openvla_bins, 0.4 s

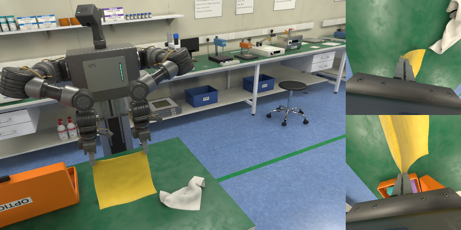R -347 204 1053, -1 92 40, 30 38 -87, 2. L -126 160 1111, 7 90 42, 30 39 -87, 2. Base. Camera 777, -6 -90 -43

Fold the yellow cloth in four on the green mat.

143 62 146 134 151 125 7 148 70 129 129 146 137 1 128 128 128
